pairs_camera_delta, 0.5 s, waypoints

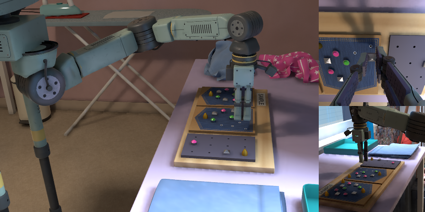R 234 18 1107, 6 91 40, -20 41 -89, 15. Camera 556, -6 -91 -40

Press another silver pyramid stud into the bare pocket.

position x=+1 y=-11 z=+43 rotation rx=+0.1 ry=+0.1 rz=+0.2 grip=-15
